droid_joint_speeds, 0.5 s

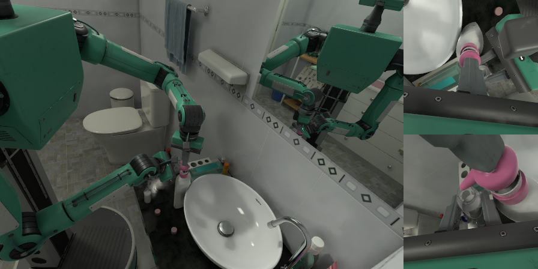R joints -2 1 -37 106 9 -47 20, 492 101 180, 60 60 -53, 41 -80 -44, 30. L joints 61 26 -77 104 67 -92 -32, 514 48 257, -2 -7 -100, -97 26 0, 0. Torso joints 738. Base. Camera 487 -559 852, 10 80 -60, 99 -3 13

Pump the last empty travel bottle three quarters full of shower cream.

[0.00, 0.00, 0.00, 0.00, 0.00, 0.00, 0.00, 0.77, -0.01, 0.00, 0.00, 0.00, -0.01, 0.00, 0.00, 1.00, 0.001, 0.000, 0.000, 0.000]
